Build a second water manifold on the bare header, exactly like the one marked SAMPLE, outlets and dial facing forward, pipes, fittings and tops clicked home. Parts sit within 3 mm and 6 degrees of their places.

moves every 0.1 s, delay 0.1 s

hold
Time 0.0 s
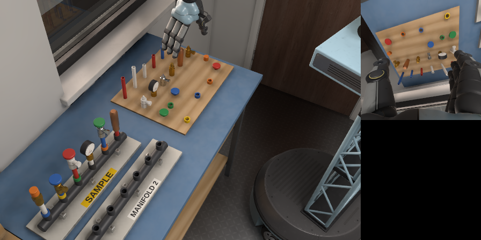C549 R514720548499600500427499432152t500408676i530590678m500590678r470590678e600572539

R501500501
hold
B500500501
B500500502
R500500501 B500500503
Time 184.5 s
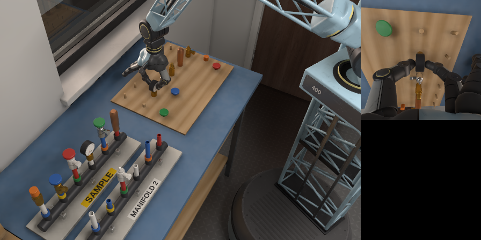C549 R481767535495600503413495548028t500472675i530623658m500524677r470623659e537606484

Rm500505501r500502498
Rt500502500m500496500
R501501500t500505500m500495500
R502502500m500495500r500502498
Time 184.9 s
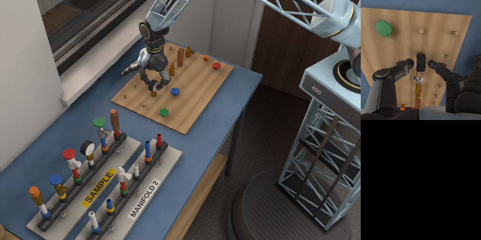C549 R481767536495600503413495548030t500472676i530624657m500525678r470623659e537606484

Rt500505500m500495500
Rt500505500m500495500
Rt500505500m500495500
Rt500505500m500494500
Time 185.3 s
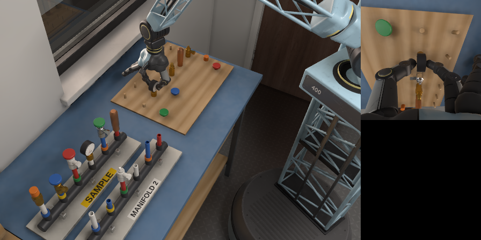C549 R482767536495600503413495548020t500477676i530624657m500521678r470622659e537606485

Rt500502499m500496498
R500498500t500513495i500496504m500478491r500500499
R500493500t500523489i500494505m500463480r500496503
R500487500t500529486i500493506m500457475r500493505
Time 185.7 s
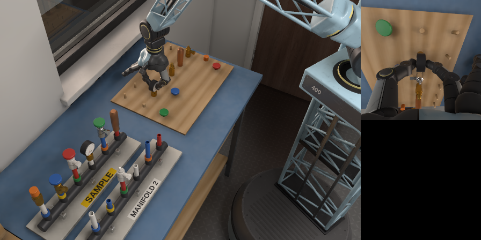C549 R482766536495600503413495548016t500479675i530621660m500518678r470618663e537605484

R501484500i500492506r500494505
R501484500i500492506r500496503
R500486500i500492506r500498501
R500490500i500492505r500499501
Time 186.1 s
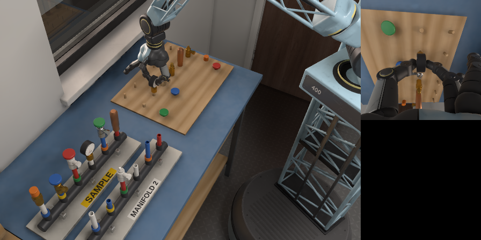C549 R482760536495600503413494548015t500480675i530612667m500518677r470609670e539601483

R500495500i500492505
Ri500492505r500502499
Ri500492505
Ri500492504r500501499
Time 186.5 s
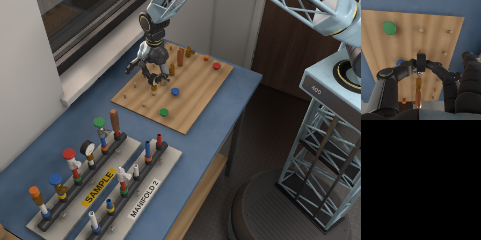C549 R482759536495600503413495548015t500480675i530603673m500518677r470608671e540600483

R500496499
R500488497
R500479492i500497501r500497502
R499472482e509482479
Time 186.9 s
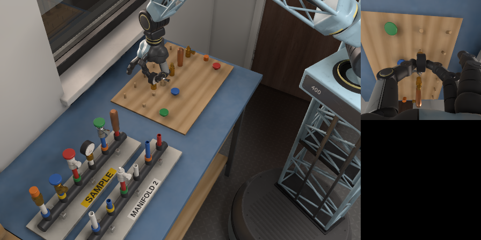C549 R482754534495600503413495548015t500480675i530597675m500518677r470607671e541597481

R498469471
R496470460
R496474454
R495479450r500501499
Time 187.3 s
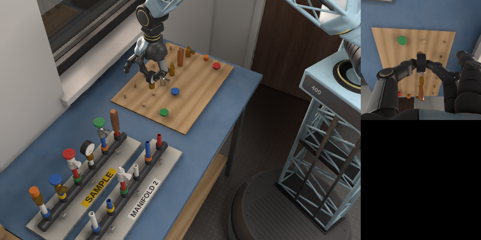C549 R480741518495600503413494548015t500480675i530595676m500518677r470604672e547588467

R495482447
R495483447
R496483448r500498501
R496484448r500496502
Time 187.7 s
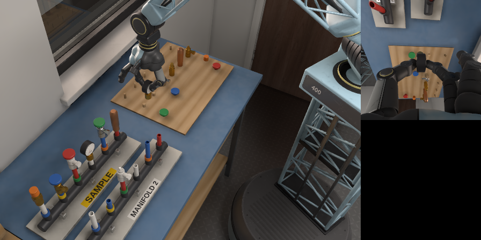C549 R479734495495600503413494548015t500480675i530595676m500518677r470605672e553582452

R495484447
R495484447r500496502
R495484447e514496468
R495484447r500497501e514497468
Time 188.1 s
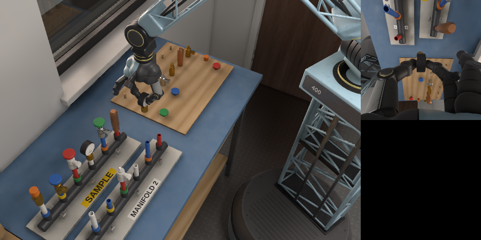C549 R477727472495600503413494548015t500480675i530595676m500518677r470600674e559579438

R495486447500499499500
R495488447r500497501
R495492447r500496501
R495496447
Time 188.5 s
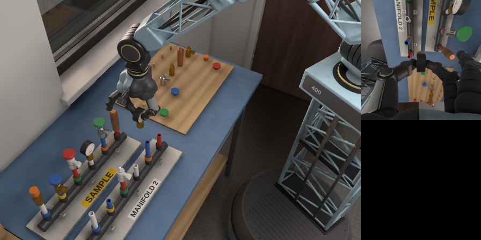C549 R475722448496600503412495548015t500480675i530595676m500518677r470596675e565579426

R496502449
R495510455
R496517464
R497522476
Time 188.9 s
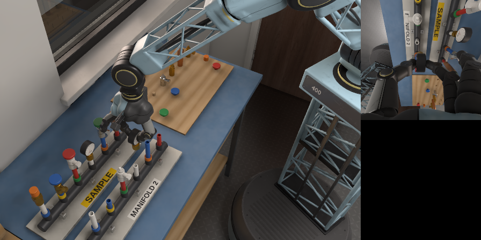C549 R473726429496600503412495548015t500480675i530595676m500518677r470594676e566584416

R499523486
R500521494
R500514498
R500506500
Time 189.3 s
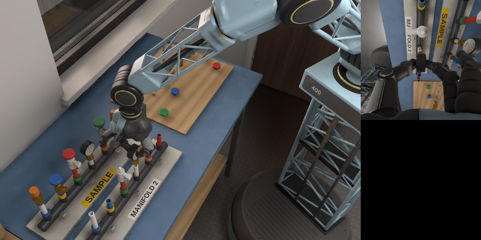C549 R473735425496600503412495548015t500480675i530595676m500518677r470594676e562589414

R500501500
hold
hold
R500502500499500501500
R501505501
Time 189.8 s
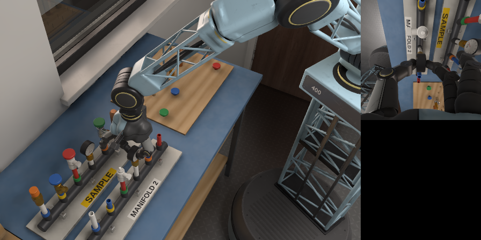C549 R473735425496600502412495548015t500480675i530595676m500518677r470594676e562589414

R501506501
R500506501
R500506500
R500507500
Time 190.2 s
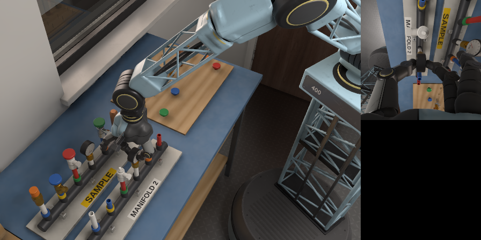C549 R473738425495600502412495548015t500480675i530595676m500518677r470594676e561590414

R500508500
R500509500e497506496
R500508500
R500507500
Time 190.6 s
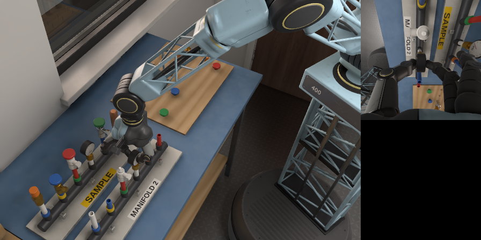C549 R473742425495600502412495548015t500480675i530595676m500518677r470594676e559592413

R500506501
R500507500
R501510500
R500512500
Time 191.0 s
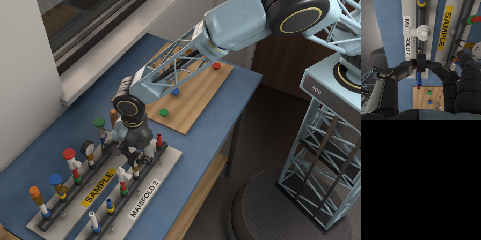C549 R473744425495600502412495548014t500480675i530595676m500518677r470594676e558593413

R500512500
hold
hold
R500505500
R500499500
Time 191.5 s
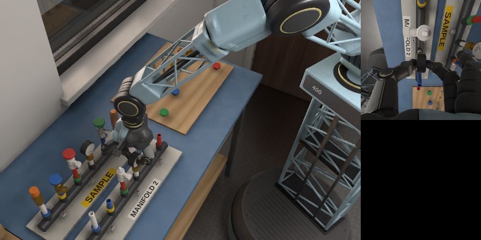C549 R473744425495600502412495548014t500481674i530595676m500518677r470594676e558593413

R500497500
R500496500
R500496500
R500496500
hold
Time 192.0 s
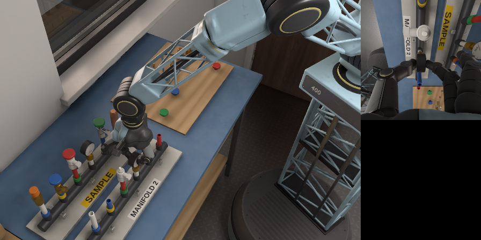C549 R473744425495600502412495548015t500480675i530595676m500518677r470594676e559593413

hold
Rt500486500m500508499
Rt500484499m500507498
hold
Rt500490500m500511500
Rt500499501m500507502
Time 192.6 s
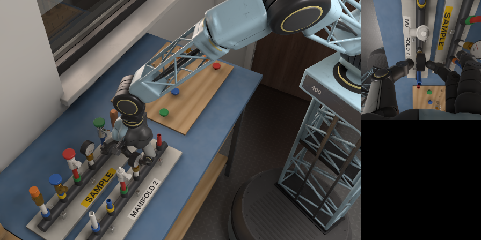C549 R473742425495600502412495548034t500467674i530595676m500524675r470594676e559592413

Rt500503501m500504502
Rt500505501m500500502
hold
hold
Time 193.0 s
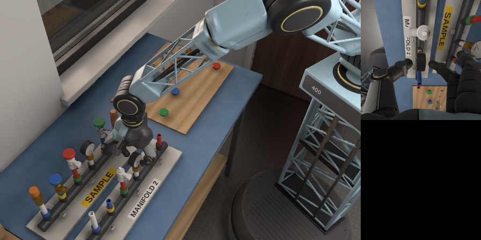C549 R473743425495600502412495548038t500468675i530595676m500530678r470594676e559592413

hold
hold
R500493500
R500484500
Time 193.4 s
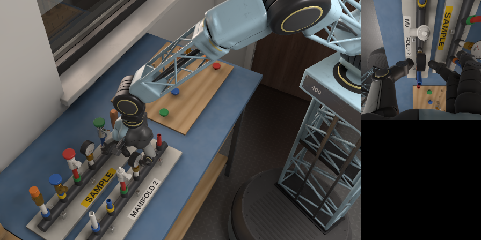C549 R473742425495600502412495548036t500470675i530595676m500529678r470594676e560592413

R501473502
R502466507
R504464520
R507468533
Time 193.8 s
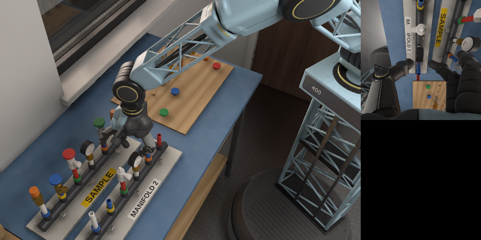C549 R474728429495600502412495548036t500470675i530595676m500529678r470594676e565583417

R508478543
R510489549
R510499551
R510504551e494496523
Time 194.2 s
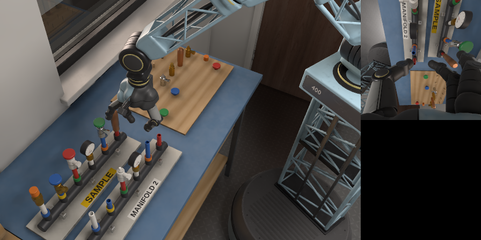C549 R477722449495600502412495548036t500470675i530595676m500529678r470594676e566576428

R510507551e492498522
R510509551
R511512551
R510513550
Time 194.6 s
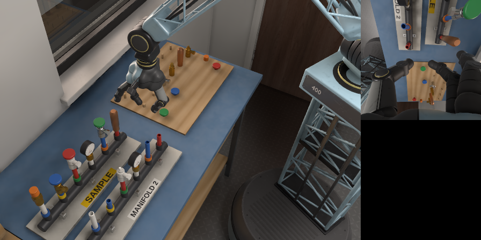C549 R482726472495600502412495548036t500470675i530595676m500529678r470594676e562576439

R510512550
R510512550
R510512550
R510513550
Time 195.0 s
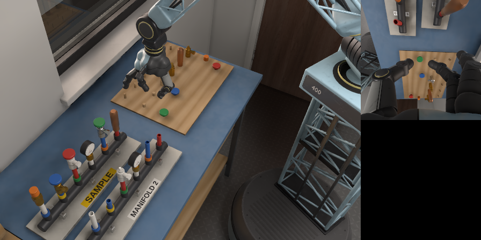C549 R486732494495600502412495548036t500470675i530595676m500529678r470594676e557577452

R511513550
R511513550
R510512550
R510512550
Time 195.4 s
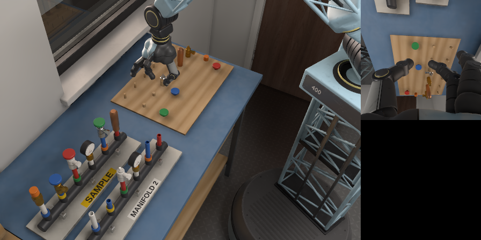C549 R490738516495600502412495548036t500470675i530595676m500529678r470594676e553581467

R510512550e492512531
R510513550e492513531
R510513550e494513534
R510513550e495513535
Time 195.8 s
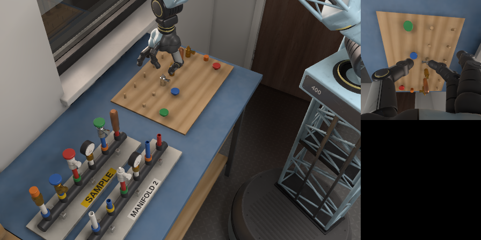C549 R494743538496600502412495548036t500470675i530595676m500529678r470594676e549586482

R511513549e496514535
R509513547501501500500e497514534
R508515542e497516531
R507517536e497517528
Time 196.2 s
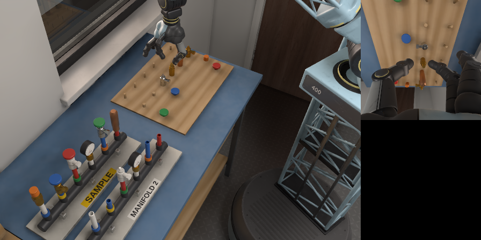C549 R498750559496600502413496548036t500470675i530595676m500529678r470594676e547593496

R506518528e497516523
R505519520e496515518
R502517512e496513513
R502515505e497510508
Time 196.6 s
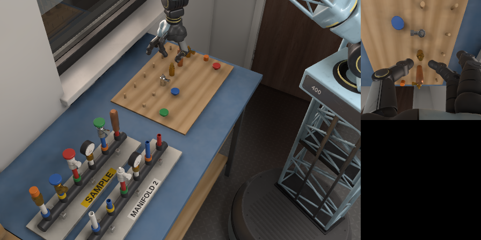C549 R500758568496600502413496548036t500470675i530595676m500529678r470594676e546600505

R500508501e498505503
hold
hold
hold
R501507501t500503500i500530481m500496500r500530481
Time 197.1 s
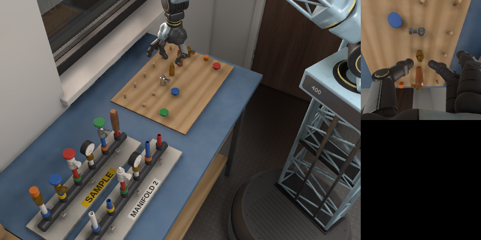C549 R500760568496600502413495548036t500470675i530595676m500529678r470594676e545601506

R501515501t500502500i500529481m500495499
R501517501500499500500t500512497i500519488m500481494r500520488
R501513501t500501500i500507493m500498500r500509493
R501507500t500506499i500504497m500492498r500501499
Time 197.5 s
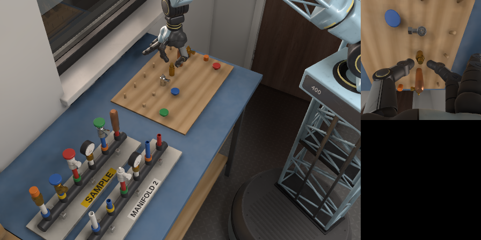C549 R500766569496600502412495548019t500475675i530620662m500518675r470622659e544605508

Rt500497502i500505496m500508503r500503498
R500500500
Rt500497501
hold
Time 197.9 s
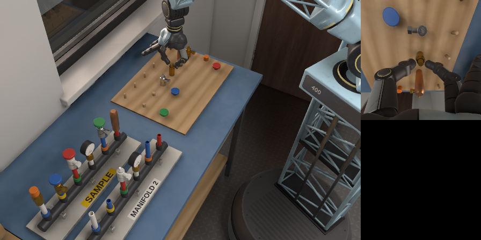C549 R500767569496600503412495548025t500474676i530624658m500523678r470624657e543606509

hold
R500501499t500504500m500497500
R499502499t500505500m500495500
R499502499
Rt500505500m500495500
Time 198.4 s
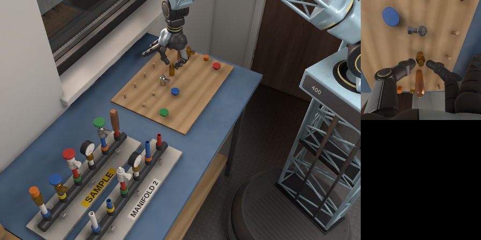C549 R500767569496600503412495548021t500477676i530623659m500521678r470624657e543606509

Rt500505500m500495500
Rt500505500m500495500
Rt500505500m500495500
R500499500t500501500m500499500
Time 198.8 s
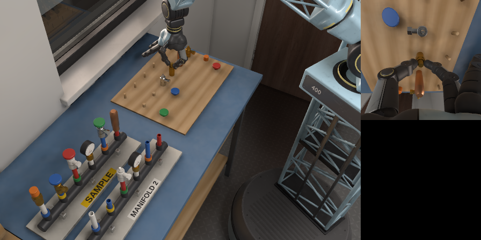C549 R500768569496600503412495548012t500481676i530623659m500517678r470624657e543606509

R500494500t500511495i500499500m500483492r500497503
R500489500t500521489i500496503m500467482r500493506
R500485500t500528485i500493506m500458474
R501484499i500493505r500492506
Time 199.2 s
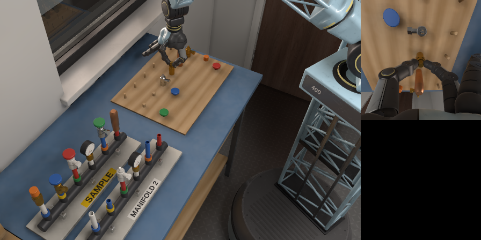C549 R500764569495600503412495548008t500483675i530617664m500515677r470620661e544603508

R500485500i500495504m500458475r500492506
R500488500i500495503r500492506
R500494500i500494504r500492505
Rr500492505
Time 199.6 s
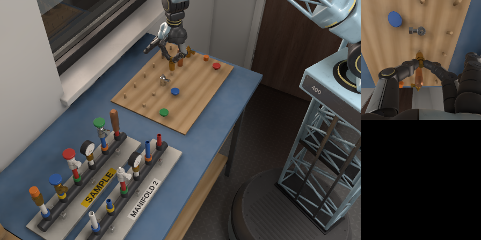C549 R500759569495600503412495548007t500484675i530610669m500515677r470611668e546600506

Ri500494503r500492505
Rr500492505
R501497500i500496502r500493504
R500490499i500494503r500496502
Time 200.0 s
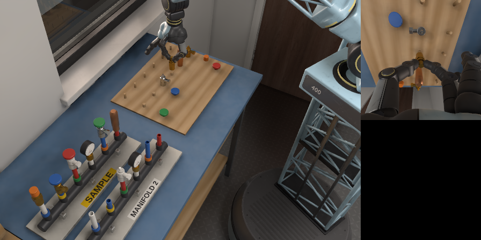C549 R500759569496600502412495548007t500484675i530603672m500515677r470602673e546600506

R499481497
R498472490i500495502r500498501
R496467482i500496501r500498501
R492466472
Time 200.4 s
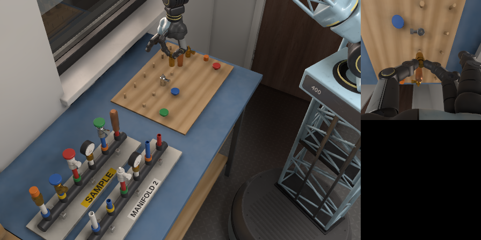C549 R499750566495600503412495548007t500484675i530597675m500515677r470598675e549592500

R489468464
R488473457e505481462
R487478453500500500500e504484461
R486483451
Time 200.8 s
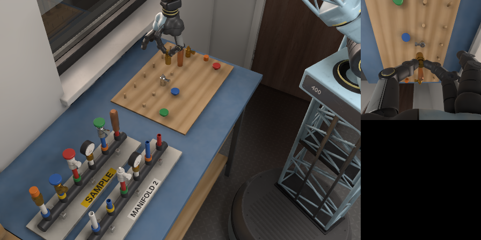C549 R494737550495600503412494548007t500484675i530595676m500515677r470597676e552583485

R485487450
R486490450
R486491450
R485492449500500500500
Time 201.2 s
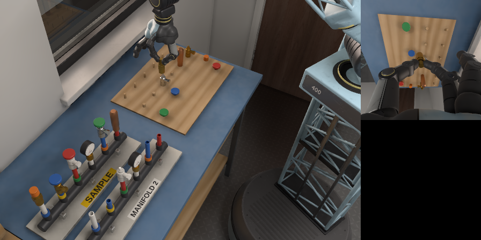C549 R488731528495600503412494548007t500484675i530595676m500515677r470597676e554579470

R485493449
R486494449
R486494449
R486493449
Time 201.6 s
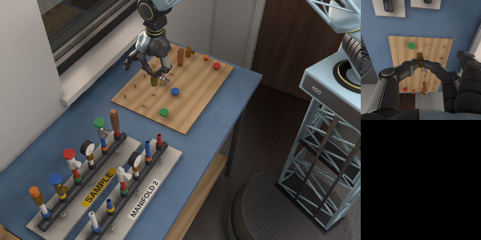C549 R482728505495600503412494548007t500484675i530595676m500515677r470597676e556578456

R485493449
R485493450500499501500e505502467
R485493450e505503467
R486493449e505503470
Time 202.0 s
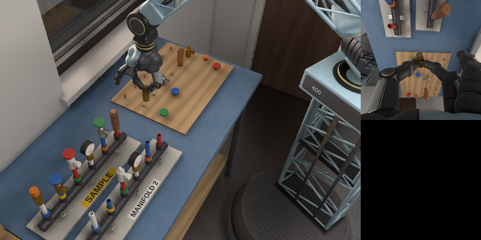C549 R476726483494600503412493547007t500484675i530595676m500515677r470597676e559579442

R486494449e505504472
R485494449e505505473
R485493449e505506474
R485493449e505506474
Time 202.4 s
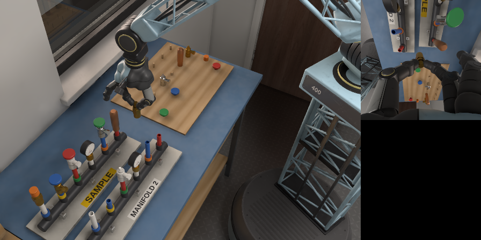C549 R470723460494600503412493547007t500484675i530595676m500515677r470597676e561581430

R486493450501500501500e504507475
R485493450e504508476
R485493449e503510476
R485493449
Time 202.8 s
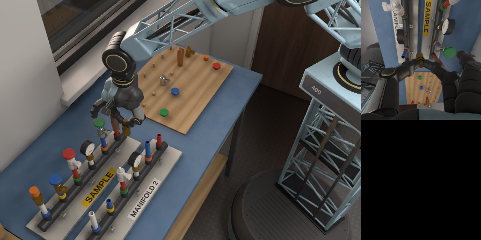C549 R464720438493600504412492547007t500484675i530595676m500515677r470597676e563585419

R486494449
R486494449
R485494449
R485493450
